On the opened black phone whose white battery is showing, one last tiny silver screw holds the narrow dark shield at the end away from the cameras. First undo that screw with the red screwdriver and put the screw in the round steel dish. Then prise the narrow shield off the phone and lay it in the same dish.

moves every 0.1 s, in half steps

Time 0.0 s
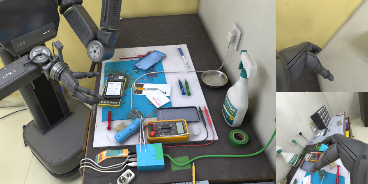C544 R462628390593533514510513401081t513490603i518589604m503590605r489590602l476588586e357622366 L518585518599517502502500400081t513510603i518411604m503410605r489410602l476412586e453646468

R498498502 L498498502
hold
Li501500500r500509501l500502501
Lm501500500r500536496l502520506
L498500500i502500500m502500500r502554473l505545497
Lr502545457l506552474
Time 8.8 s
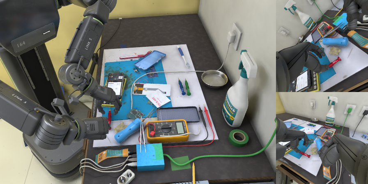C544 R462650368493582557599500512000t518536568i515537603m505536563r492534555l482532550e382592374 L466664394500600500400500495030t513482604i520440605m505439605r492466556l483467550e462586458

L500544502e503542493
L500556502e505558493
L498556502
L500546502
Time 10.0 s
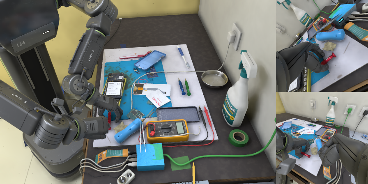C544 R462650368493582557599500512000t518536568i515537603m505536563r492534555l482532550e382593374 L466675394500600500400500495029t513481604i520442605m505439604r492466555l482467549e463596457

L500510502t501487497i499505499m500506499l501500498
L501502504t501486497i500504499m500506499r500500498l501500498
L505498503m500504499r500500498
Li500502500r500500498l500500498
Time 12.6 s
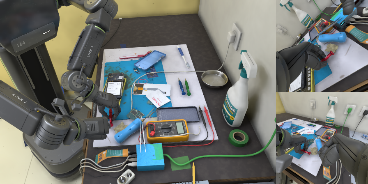C544 R463650368493582558599500512000t518536568i515537603m505536563r492534555l482532550e382592374 L466671394500600500400500495009t513470603i520449605m505448604r491464547l481465543e463592457

L501490504491504504500e511482514
L501482508481510506500e523472526
L502476512471514509500e539464546
L501472514463518511500t501492497i499505498e549466558
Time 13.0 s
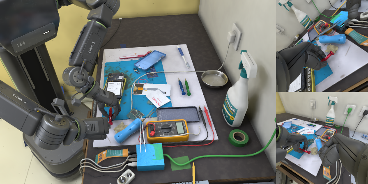C544 R463650368493581558599500512000t518536568i515537603m505536563r492534555l482532550e382592374 L466669394497600492400497500009t513470604i520449605m505448604r491464547l481465543e466588460

L501472514460520513500t501490497i499506498m500504499e557480569
L501476514458522514500t501489497i499507498e561492576
L501478514458522514500t501489496e564514582
L501482514456522514500t501488496m499505499e562528584
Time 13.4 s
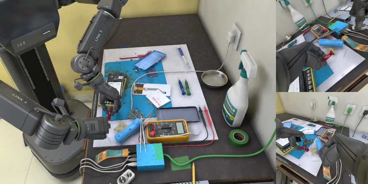C544 R463650368493581558599500512000t518536568i515537603m505536563r492534555l482532550e382592374 L466665395489595471401492512008t513469604i520450605m506448605r491464547l481465543e475586471

L501484514456522514500m499505498e558542585
L501486514456522514500e552540586
L501486514458524514500e547546587
L500488512458524514500e540562586
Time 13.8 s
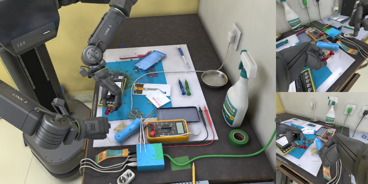C544 R463650368493582557599500512000t518536568i515537603m505536563r492534555l482532550e382592374 L466663396477584452404489527008t513469604i520450605m505448605r491464547l481465543e484591485

L500490512456522514500e537570589
L502492512456522514500e526578587
L502492512456522514500e520580586
L500494512458522514500e512590585
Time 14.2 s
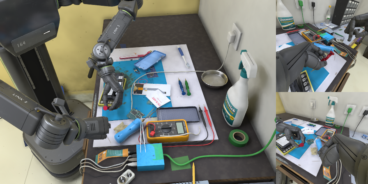C544 R463650368493582557599500512000t518536568i515537603m505536563r492534555l482532550e382592374 L466661397464569437409490541008t513469604i520450605m505448605r491464547l481465543e489603499

L502492512458522514500e503594583
L502494512456522514500t502488496i498508497e494598580
L504494509456522514500e485602572
L502496510459520512500e479596561
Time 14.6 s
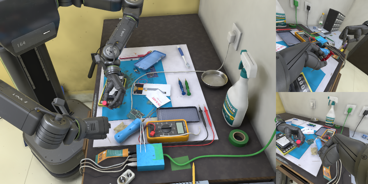C544 R463650368493582557599500512000t518536568i515537603m505536563r492534555l482532550e382592374 L465659398453553429415493552008t513469604i520450605m505449605r491464547l481465543e489617511

L501498508465516510500e476584547
L501498508475512507500e478566533
L501498506483508505500e481548520
hold
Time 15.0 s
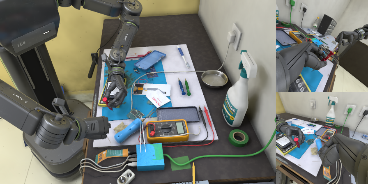C544 R463650368493582557599500512000t518536568i515537603m505536563r492534555l482532550e382592374 L466658399443536426421499561008t513469604i520450605m505449605r491464547l481465543e485628518

hold
hold
hold
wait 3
L496498499
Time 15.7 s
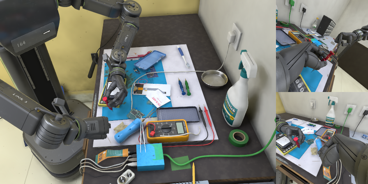C544 R463650368493582557599500512000t518536568i515537603m505536563r492534555l482532550e382592374 L466658400442534426421500561008t513469604i520450605m505449605r491464547l481465543e485630519

hold
hold
Lm500504499
hold
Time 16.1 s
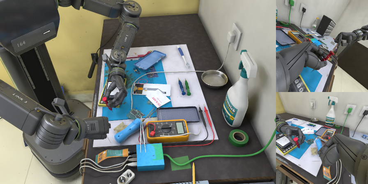C544 R463650368493582557599500512000t518536568i515537603m505536563r492534555l482532550e382592374 L465658399442534426421500561008t513469604i520450605m505449605r491464547l481465543e485630518

hold
L500512500
L500526500500500502500
L500530500
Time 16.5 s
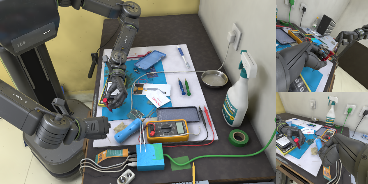C544 R463650368493582557599500512000t518536568i515537603m505536563r492534555l482532550e382592374 L466661399442534426421499561008t513469604i520450605m505449605r491464547l481465543e484631518

L498526502
L498516502
hold
hold
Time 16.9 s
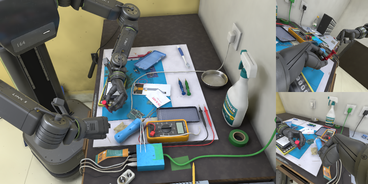C544 R463650368493582557599500512000t518536568i515537603m505536563r492534555l482532550e382592374 L465663399442534426421499561008t516469604i520449605m505449605r491464547l481465543e483634518

hold
hold
Lt498488496
L501500504
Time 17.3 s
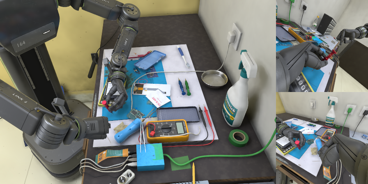C544 R463650368493582557599500512000t518536568i515537603m505536563r492534555l482532550e382592374 L465663399442534426421499561008t516469604i520449605m505449605r491464547l481465543e483634518

L505498507
L508498513
L514496520t497488495
L517498527500498500500
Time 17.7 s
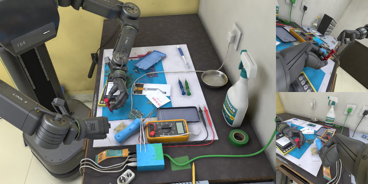C544 R463650368493582557599500512000t518536568i515537603m505536563r492534555l482532550e382592374 L467662401442534426421499561008t515469604i520449605m505448605r491464547l481465543e483633520

L520500531500496500500
L520502529504494497500
L517504525509492494500
L510502519516492489500
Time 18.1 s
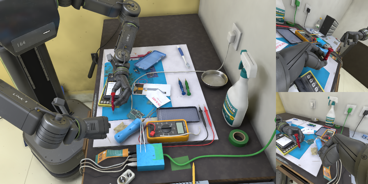C544 R463650368493582557599500512000t518536568i515537603m505536563r492534555l482532550e382592374 L470663405445536425419499559007t514469603i520448606m505450605r491464547l481465543e483632524

L504500511525494481500t498489496m500501500
L499496504532494476500
L496496501538494473500
L496496499540494472500e525414449
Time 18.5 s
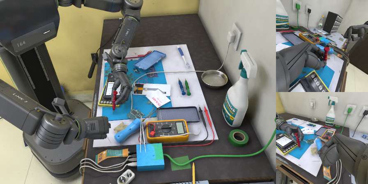C544 R463650368493582557599500512000t518536568i515537603m505536563r492534555l482532550e382592374 L471663406453554430417499555006t512468603i520448606m505450605r491464547l481465543e487622521

L494496499542494474500
L496496499542494474500
L493496497542494474500
L493496497542494474500t503491496i498511496m500501499
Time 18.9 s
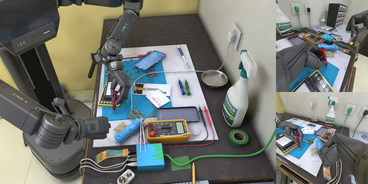C544 R463650368493582557599500512000t518536568i515537603m505536563r492534555l482532550e382592374 L471663406464574443415499552005t510467603i520449605m505450605r491464547l481465543e490610513

L493496495542496474500t504492497i498509497m500504498e497442427
L493496495542496474500
L493496495542494476500i498510497m500502499
L493498495542494476500t504491497m500500499e484452422
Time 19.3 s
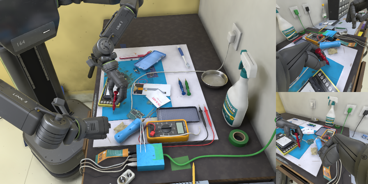C544 R463650368493582557599500512000t518536568i515537603m505536563r492534555l482532550e382592374 L471663406475588459414499550003t511467602i520448605m505453604r491464547l481465543e489601502

L493498493542494476500t505492497m500501499
L490498488542496476500
L486498480543498478500
L483498475545500478500e455458398
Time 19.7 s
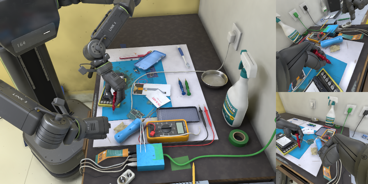C544 R463650368493582557599500512000t518536568i515537603m505536563r492534555l482532550e382592374 L470663405490598482412499548003t512467602i520448606m505454603r491464547l481465543e486594490

L480500471545500480500e447452398
L482500471545500478500e438454397
L482502471543500478500e433464402
L482502471543500478500e425472404
